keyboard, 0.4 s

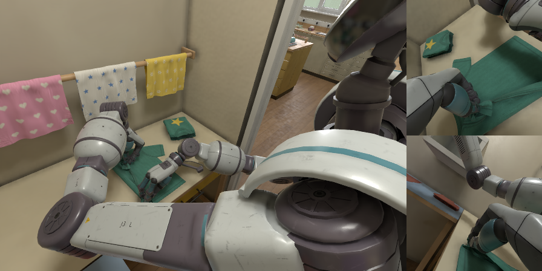R -136 691 466, -40 82 -41, -57 -58 -58, 0, tips 22 50 154, 30 65 155, 4 57 153. L -266 695 660, -28 91 -31, -63 -42 -66, 0, tips 23 -49 154, 31 -65 155, 11 -63 156. Base. Camera 1526, 7 61 79, 99 -12 0

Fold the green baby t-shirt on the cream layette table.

R> d1 r1 z14 thumb -5 -53 18 index 2 43 13 middle -2 33 7 L> d1 w1 z15 thumb -6 56 19 index 1 -42 12 middle -1 -37 9
